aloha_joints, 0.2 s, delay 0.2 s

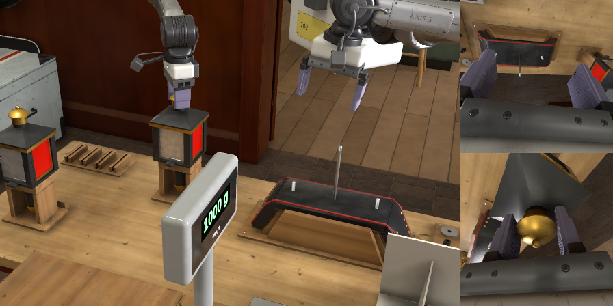R joints 94 12 -100 90 -86 81 85, 513 27 1087, 0 0 -100, -13 -99 0, 46. L joints 0 100 15 119 103 -90 -109, 385 455 1243, 15 -1 -99, 63 -77 10, 94. Torso joints 428. Base. Camera 1036 1287 1681, -41 -77 -48, -89 46 2
[-0.001, 1.750, 0.264, 2.085, 1.791, -1.573, -1.897, 1.00, 1.643, 0.207, -1.741, 1.574, -1.503, 1.415, 1.487, 0.49, 0.428, 0.000, 0.000, 0.000]

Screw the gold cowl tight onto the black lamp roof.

[-0.001, 1.749, 0.263, 2.085, 1.791, -1.574, -1.897, 1.00, 1.650, 0.204, -1.750, 1.577, -1.498, 1.409, 2.081, 0.43, 0.428, 0.000, 0.000, 0.000]
